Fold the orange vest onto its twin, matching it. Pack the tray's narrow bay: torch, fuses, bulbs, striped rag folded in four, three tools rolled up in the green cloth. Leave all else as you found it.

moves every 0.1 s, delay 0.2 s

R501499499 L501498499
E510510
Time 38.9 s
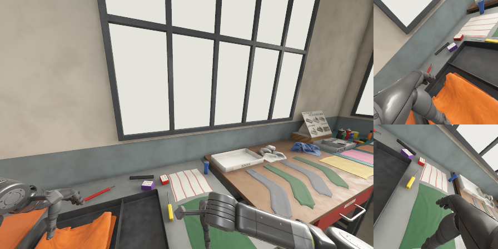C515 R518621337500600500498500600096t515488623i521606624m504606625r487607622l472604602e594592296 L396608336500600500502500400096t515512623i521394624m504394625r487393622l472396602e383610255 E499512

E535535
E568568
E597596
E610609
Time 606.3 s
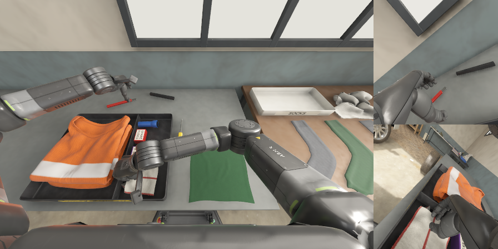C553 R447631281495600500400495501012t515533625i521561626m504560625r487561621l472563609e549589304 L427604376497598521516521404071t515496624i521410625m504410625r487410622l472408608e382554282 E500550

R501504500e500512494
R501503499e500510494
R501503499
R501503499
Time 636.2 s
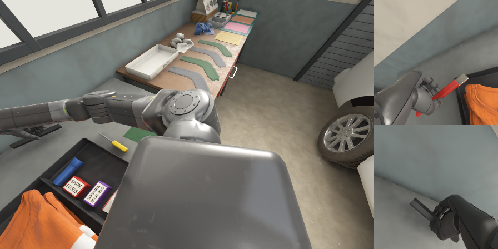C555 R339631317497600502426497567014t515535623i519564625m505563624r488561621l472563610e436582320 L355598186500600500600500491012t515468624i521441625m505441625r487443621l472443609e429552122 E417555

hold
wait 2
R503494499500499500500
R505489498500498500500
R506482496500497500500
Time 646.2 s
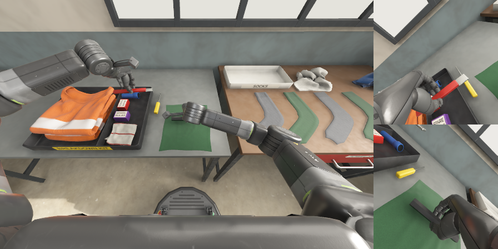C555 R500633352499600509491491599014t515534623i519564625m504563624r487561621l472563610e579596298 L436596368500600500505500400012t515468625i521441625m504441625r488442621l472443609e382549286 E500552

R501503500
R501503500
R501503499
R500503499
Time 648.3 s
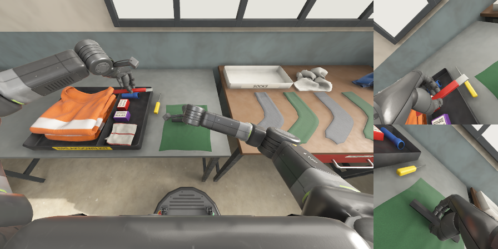C555 R500636353499600509491491599022t515530623i519567625m504566624r487564621l472566610e578597297 L436596368500600500505500400012t515468625i521441625m504441625r487442621l472443609e382549286 E500552

Ri501502500m500503501r500506501
Ri501500500
hold
hold
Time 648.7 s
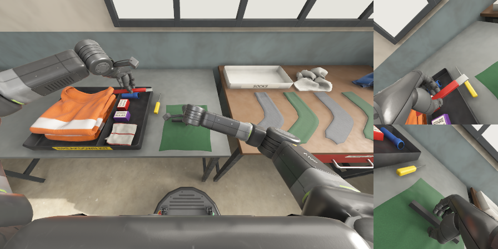C555 R500636353499600509491491599035t515522624i521572625m504572625r487573622l472575610e578597297 L436596368500600500505500400012t515468625i521441625m504441625r487442621l472443609e382549286 E500552

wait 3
Rt500498500
hold
R501500499
Rt500498501
R501500498
hold
hold
R501498499
R501495499t500497500
R501491499
R501488499t500500499
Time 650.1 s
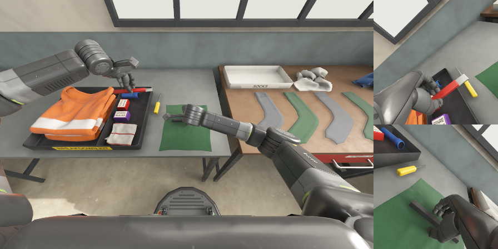C555 R500636353499600508491491599036t515521625i521572625m504572625r487573622l472575610e578597297 L436596368500600500505500400012t515468625i521441625m504441625r487442621l472443609e382549286 E500552

R501486499
R500486499500501499500t500501500
R500488500 Lm500505498
R500492500
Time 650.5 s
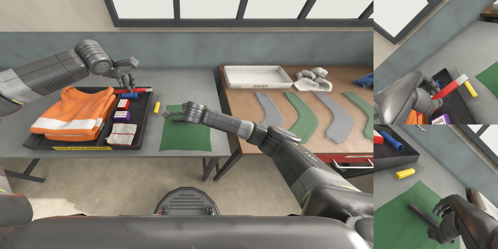C555 R500631352499600509491491599037t515520624i521572625m504572625r487573622l472575610e578595298 L436596368500600500505500400012t515468625i521441625m504441625r487442621l472443609e382549286 E500552

R501495499t500501500
hold
hold
hold
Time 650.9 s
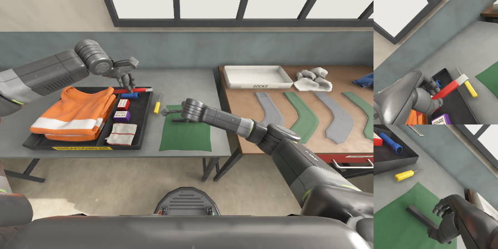C555 R500629352500600509491491599036t515521624i521572625m504572625r487573622l472575610e578595299 L436596368500600500505500400012t515468625i521441625m504441625r487442621l472443609e382549286 E500552

R505497501 L503499499
R510495502500499501500 L504499498
R517492504 L507500498
R523491506499498500500 L509501498
R528488508 L513503497500501500500
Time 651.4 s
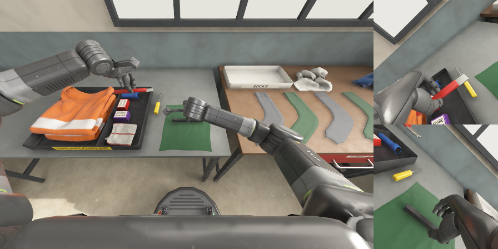C555 R502628353499600509491491599036t515521624i521572625m504572625r487573622l472575610e579594299 L437596368500600500505500400012t515468625i521441625m504441625r487442621l472443609e383549286 E500552

R533486510499498500500e527486497 L515504496
R536485510499498500500 L518505496
R536485510499497500500 L520506495500501500500
R535486510 L521507495
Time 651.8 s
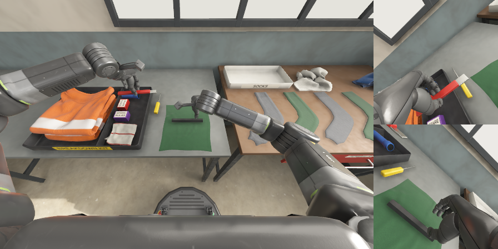C555 R515623357499600507488493599036t515521624i521572625m504572625r487573622l472575610e591589297 L442599367500600500504500400012t515468625i521441625m504441625r487442621l472443609e385550288 E500552

R535487511499498500500 L523507494501502500500
R536488512498498500500 L525508494
R536490512498498500500 L528509493500502500500
R536493513499497500500 L531511492e514503513
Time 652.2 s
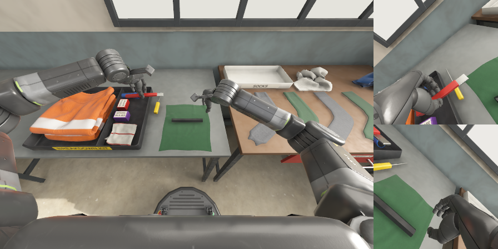C555 R527618361499600506485494599036t515521624i521572625m504572625r487573622l472575610e598586295 L450602365500600500502500400012t515468625i521441625m504441625r487442621l472443609e387552291 E500552

R535496513499497500500 L533512492500502500500e516503514
R533497512499498500500 L534512491e519505515
R530498511499498500500 L536511490500502500500e521507516
R526499509 L536511490500502500500e523507516
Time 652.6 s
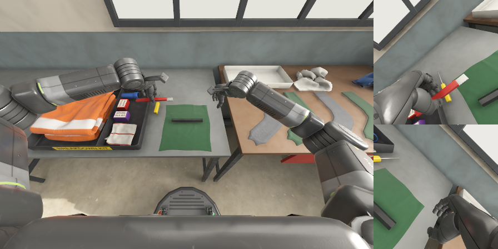C555 R541616367499600503481497598036t515521624i521572625m504572625r487573622l472575610e606582291 L462607362500600500500500400012t515468625i521441625m504441625r487442621l472443609e392553296 E500552

R523499508499499500500 L535511490500502500500e523507515
R521499508499499500500 L535511490500502500500e524507514
R520499508499498500500 L535512490e526509514
R519499508 L534513490500502500500e526510513
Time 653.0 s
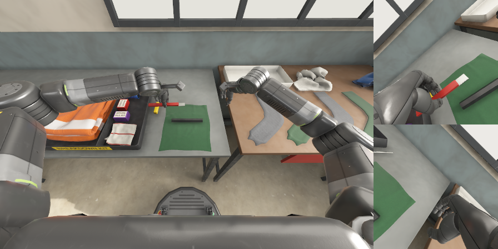C555 R552616371499600502479498598036t515521624i521572625m504572625r487573622l472575610e610579288 L478612358500600500497500400012t515468625i521441625m504441625r487442621l472443609e403557304 E500552

R518499508499499499500 L533515490e525512511
R515499508 L531518490500502500500e524513509
R512498507 L529521491501502500500e524513508
R508500505 L522523492e519513505
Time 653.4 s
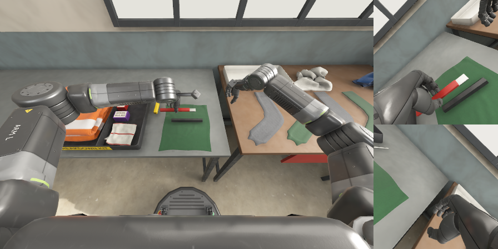C555 R559616374499600500477500597036t515521624i521572625m504572625r487573622l472575610e611578287 L490617355500600500495500400012t515468625i521441625m504441625r487442621l472443609e411560307 E500552

R505501504 L514521495500501499500
R502501503 L508517497
R501502501 L505513497500501500500
L502506498
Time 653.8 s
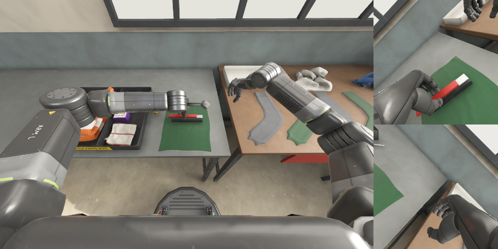C555 R562617377500600500477500597036t515521624i521572625m504572625r487573622l472575610e611577288 L498628353500600500493500400012t515468625i521441625m504441625r487442621l472443609e419567310 E500552

hold
hold
hold
hold
hold
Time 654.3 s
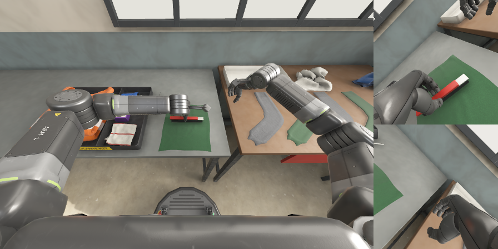C555 R563618377500600500478500597036t515521624i521572625m504572625r487573622l472575610e611577287 L499630352500600500492500400012t515468625i521441625m504441625r487442621l472443609e420568310 E500552

R497498499 L497498500
hold
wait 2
R499498500
L500500499
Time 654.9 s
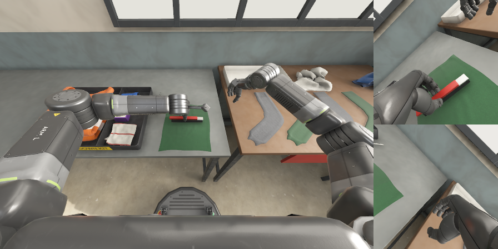C555 R562617377500600500478500597036t515521624i521572625m504572625r487573622l472575610e611578288 L498629353500600500492500400012t515468625i521441625m504441625r487442621l472443609e420568309 E500552

L500501500500499499500
L500502500
L499502500
L499502499501499500500
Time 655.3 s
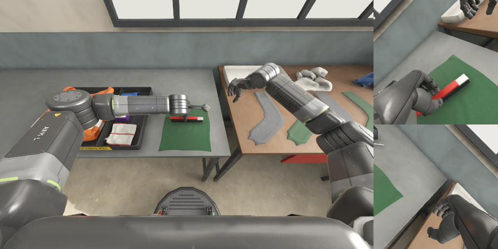C555 R562617377500600500478500597036t515521624i521572625m504572625r487573622l472575610e611577288 L499630353500600500493500400012t515468625i521441625m504441625r487442621l472443609e420568309 E500552

L499502499
L500502499
L499503499
L499503499
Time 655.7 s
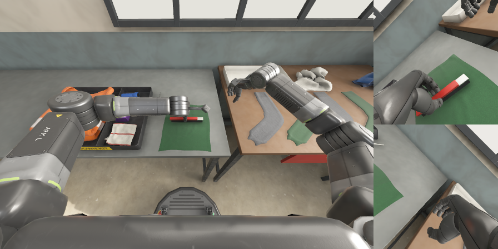C555 R562617377500600500478500597036t515521624i521572625m504572625r487573622l472575610e611577288 L499631353500600501494501400012t515468625i521441625m504441625r487442621l472443609e421569309 E500552

L499498499
L499498499
hold
hold
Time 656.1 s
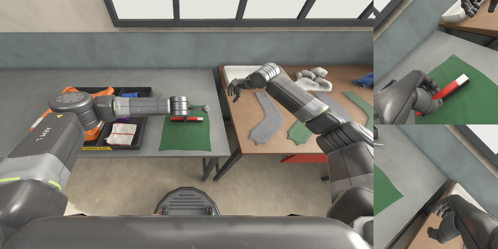C555 R562617378500600500478500597036t515521624i521572625m504572625r487573622l472575610e611578288 L499631353500600501494501400012t515468625i521441625m504441625r487442621l472443609e421569310 E500552

hold
hold
L499499499t501481494i499512496m500503499r500502499
Lt500496499i500503499m500501500r500501500
Lt500501500i500499500m500499500r500499500l500499500
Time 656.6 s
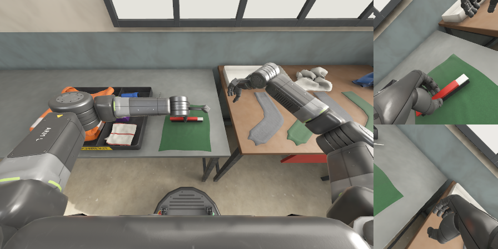C555 R562617377500600500478500597036t515521624i521572625m504572625r487573622l472575610e611577288 L499631353500600501494501400012t515468625i521441625m504441625r487442621l472443609e421569309 E500552

Lt500501500i500499500m500499500r500498500l500498500
Lt500501500i500498500m500498500r500497500l500497500
Lt500502500i500498500m500497500r500497500l500497500
Lt500506500i500493500m500493500r500493500l500492500
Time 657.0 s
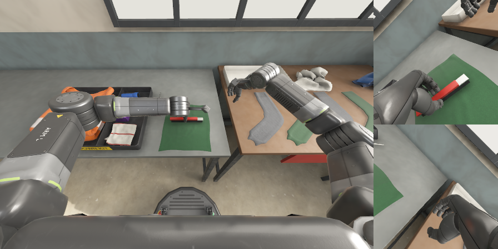C555 R562617377500600500478500597036t515521624i521572625m504572625r487573622l472575610e611577288 L499631353500600501494501400017t515471625i521439626m504439625r487441621l472442609e421569309 E500552

Lt500510499i500489500m500488500r500489500l500487500
L499499499i500490500r500488500
Lm500494500l500490500
hold
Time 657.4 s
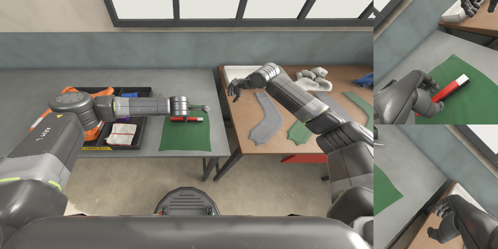C555 R562617377500600500478500597036t515521624i521572625m504572625r487573622l472575610e611577288 L499632353500600501494501400034t515478624i521430626m504430625r487431621l472431609e421569309 E500552

hold
hold
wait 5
L499494499500501500500
L499488499
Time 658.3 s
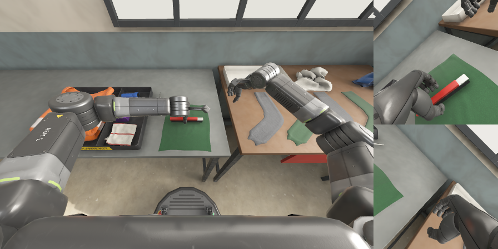C555 R562617377500600500478500597036t515521624i521572625m504572625r487573622l472575610e611577288 L499632353500600501494501400040t515481624i521426626m504426625r487425621l472424609e421569309 E500552

L498482500499502500500
L497478502499504500500
L492477505499510500500
L488480507498514500500
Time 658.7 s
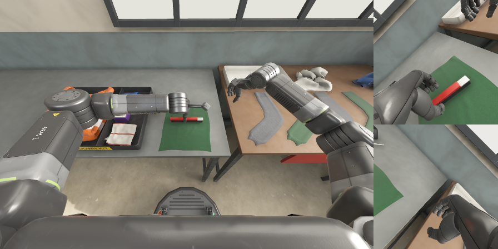C555 R562617377500600500478500597036t515521624i521572625m504572625r487573622l472575610e611577288 L498626353500600500491500400040t515481624i521426626m504426625r487425621l472424609e419566310 E500552

L484484509497517501500
L483488509497517501500e483486495
L483490510497517501500
L482492510497517501500
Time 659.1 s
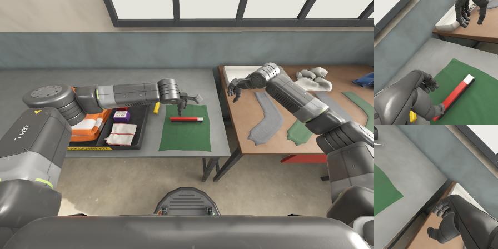C555 R562617377500600500478500597036t515521624i521572625m504572625r487573622l472575610e611577288 L494620356499600497473496404040t515481624i521426626m504426625r487425621l472424609e414562308 E500552

L481493510497517501500
L481494509497517501500
L482495509497517501500
L482496509498518502500
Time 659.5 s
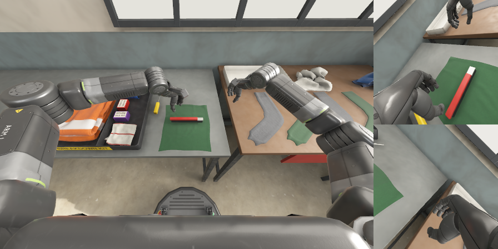C555 R562617377500600500478500597036t515521624i521572625m504572625r487573622l472575610e611577288 L486617361496600492449491415040t515481624i521426626m504426625r487425621l472424609e407558305 E500552

L482496509498518502500
L483497509498517502500
L483498509498517502500
L484500508498518502500
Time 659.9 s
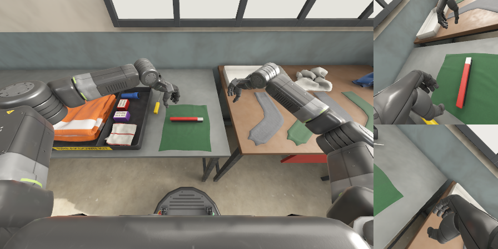C555 R562617377500600500478500597036t515521624i521572625m504572625r487573622l472575610e611577288 L479616365491599491430487430040t515481624i521426626m504426625r487425621l472424609e405557304 E500552

L484500508498518503500
L484501508498518503500e507501503
L484501508499517503500e509498506
L484502508499517503500e509502504
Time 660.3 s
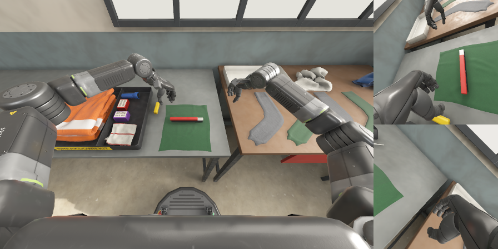C555 R562617377500600500478500597036t515521624i521572625m504572625r487573622l472575610e611577288 L473616368486598490416483449040t515481624i521426626m504426625r487425621l472424609e406558305 E500552

L484503508499517503500e511504505
L484503507499517503500
L483504508499518504500
L484505508500518503500
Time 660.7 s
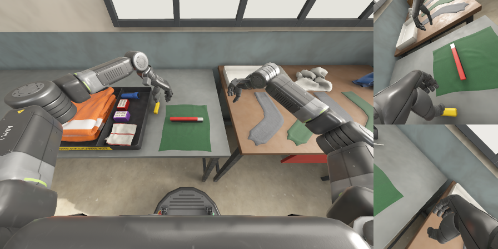C555 R562617377500600500478500597036t515521624i521572625m504572625r487573622l472575610e611577288 L466618372480598493407478470040t515481624i521426626m504426625r487425621l472424609e410559307 E500552

L484506508500518502500
L484508507500517502500
L486511506500514502500
L489514505500511501500
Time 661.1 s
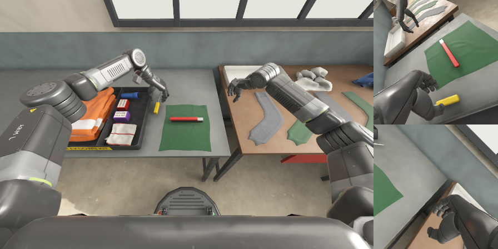C555 R562617377500600500478500597036t515521624i521572625m504572625r487573622l472575610e611577288 L460620376475597498403475493040t515481624i521426626m504426625r487425621l472424609e416561309 E500552

L492514503500507500500
L495512502501504500500
hold
L499502499
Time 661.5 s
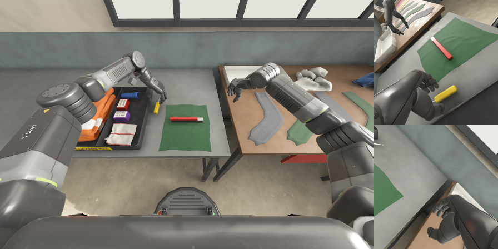C555 R562617377500600500478500597036t515521624i521572625m504572625r487573622l472575610e611577288 L456626378475597500403475504040t515481624i521426626m504426625r487425621l472424609e420564310 E500552

L499499499
hold
hold
L499500499500501499500t500499501i500501500r500503500l500503500
L499502499500501497500t501489499i500507499m500503499
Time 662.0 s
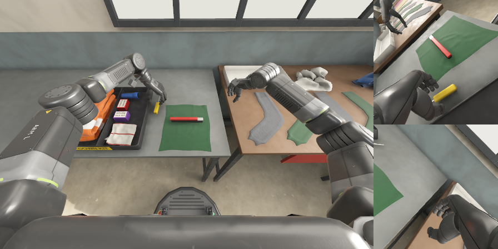C555 R562617377500600500478500597036t515521624i521572625m504572625r487573622l472575610e611577288 L456627378474597501403474505040t515481624i521426626m504426625r487425621l472424609e420564310 E500552

L499505499500500496500t500498500i500503500m500502500r500501500l500502500
L499506498500500494500t500493499i500504500m500502500r500501501
L498507498500500493500t499502500i500499500
L498508498500500494500i500499500m500501500
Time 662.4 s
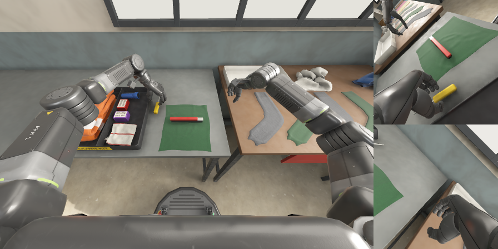C555 R562617377500600500478500597036t515521624i521572625m504572625r487573622l472575610e611577288 L456629378479598501402479505032t515476624i521430625m504428625r487427621l472426609e420566310 E500552

L499506499500500495500t500503501r500501500
L500504498499501496500
hold
L499500499500500499500
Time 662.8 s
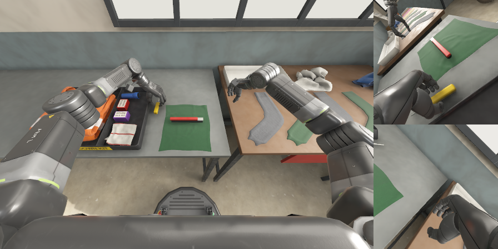C555 R562617377500600500478500597036t515521624i521572625m504572625r487573622l472575610e611577288 L456632378486599501401486505033t515477624i521430625m504429625r487429622l472426609e420568309 E500552

L499499499
hold
hold
L500500499
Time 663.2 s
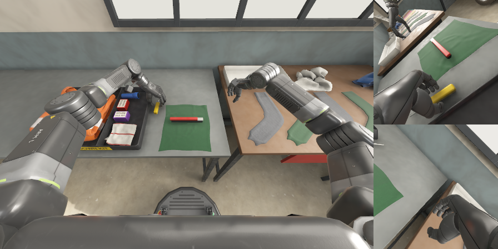C555 R562617377500600500478500597036t515521624i521572625m504572625r487573622l472575610e611577288 L456632378488599500401488506033t515478625i521430625m504429625r487429622l472426609e420569309 E500552

L500501499
L500503499
L499504499500500499500
L499504498
L500504498
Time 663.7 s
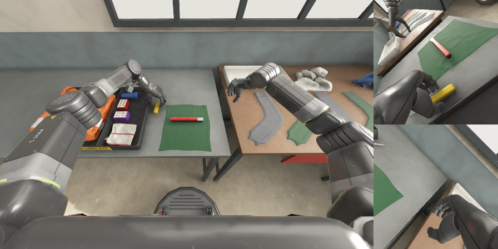C555 R562617377500600500478500597036t515521624i521572625m504572625r487573622l472575610e611577288 L456633378488599501401488506033t515478625i521430625m504429625r487429622l472426609e420569309 E500552

L500504498
L500504498
L499503499500500499500
L500503499
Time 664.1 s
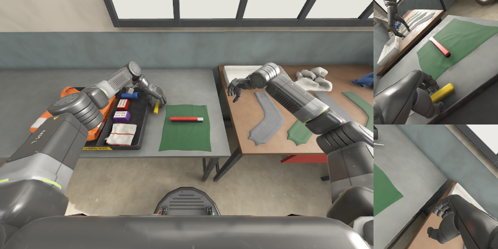C555 R562617377500600500478500597036t515521624i521572625m504572625r487573622l472575610e611577288 L456635378489599500401489506033t515478625i521430625m504429625r487429622l472426609e421570309 E500552

L500503499
L499499499
L499498499
Li500498500
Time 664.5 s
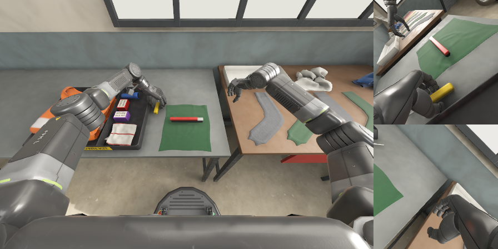C555 R562617377500600500478500597036t515521624i521572625m504572625r487573622l472575610e611577288 L456636378490599500401490506033t515478625i521431625m504429625r487429622l472426609e422571309 E500552

hold
hold
hold
Lt500497499i500501500m500502500r500503500l501502500
Lt500494499i500504500m500505500r500506500l501505500
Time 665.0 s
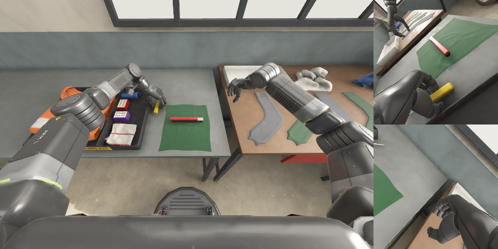C555 R562617377500600500477500597036t515521624i521572625m504572625r487573622l472575610e611577288 L456636378489599500401489506034t515478625i521429625m504429625r487429622l472426609e422571309 E500552

Lt500495500r500506500
Li500504500m500505500r500506500l500505500
Lt500497500i500504500m500505500r500506500l500505500
Lt500496500i500504500m500505500r500506500l500505500
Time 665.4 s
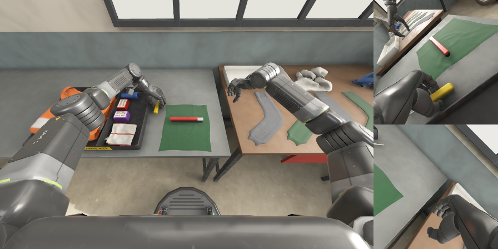C555 R562617377500600500478500597036t515521624i521572625m504572625r487573622l472575610e611577288 L456636378489599500401489506025t515473624i521432625m504434625r487435622l473431609e422571309 E500552

Lt500496500i500504500m500505500r500506499l500505500
Lt500501500i500504500m499500500r500502499l500505500
Lt500496499i500501500m500501500r501502499l500504500
Lt501484495i500506498m500503498
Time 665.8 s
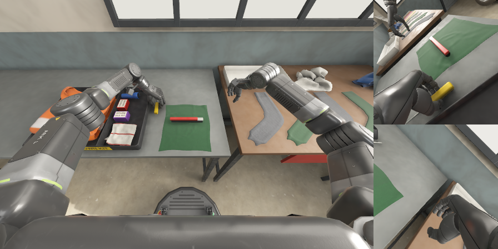C555 R562617377500600500478500597036t515521624i521572625m504572625r487573622l472575610e611577288 L456636378489599500401489506019t516471625i521437625m504439626r487441622l473437609e422571309 E500552

Lt502474491i500510496m501507497r500502499
L500499498t502471489i499514495m501508497r500503499
Lt501473490
Lt501474490i499515495r501504499
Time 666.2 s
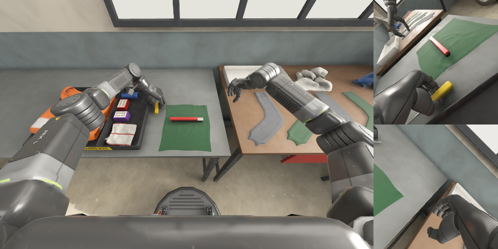C555 R562617377500600500478500597036t515521624i521572625m504572625r487573622l472575610e611577288 L456636378489599500401489506016t516468624i521437625m504439625r487441622l473440609e422571309 E500552

hold
hold
L499498499
hold
hold
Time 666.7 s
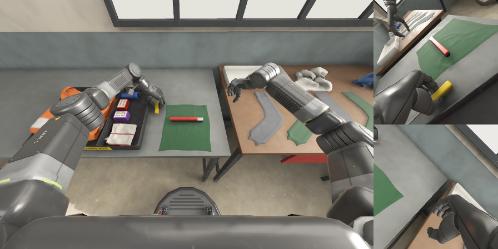C555 R562617377500600500478500597036t515521624i521572625m504572625r487573622l472575610e611577288 L456636378489599500401489506015t516468624i520437625m504439625r488441622l473440609e421571309 E500552

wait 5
L500498498
Lt500475490m500509496
hold
hold
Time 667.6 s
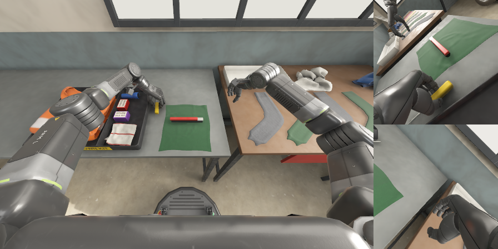C555 R562617377500600500478500597036t515521624i521572625m504572625r487573622l472575610e611577288 L456636377489599500401489506015t517468624i520436625m504439625r488441622l473440609e421571309 E500552

L500494498501500501500
L500488498
L501480499501499502500
L503476499500498502500
L511474498500494503500
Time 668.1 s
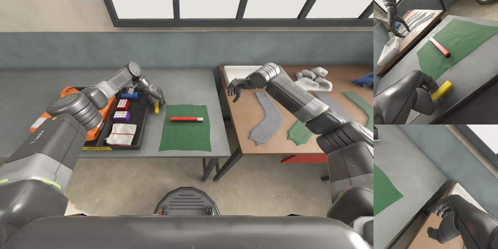C555 R562617377500600500478500597036t515521624i521572625m504572625r487573622l472575610e611577288 L456634377488599501401488506015t516468624i520436625m504439625r488441622l473440609e420570308 E500552

L518474497500489504500
L523479495500485503500
L524485495500483502500
L523490495500482501500e496492500
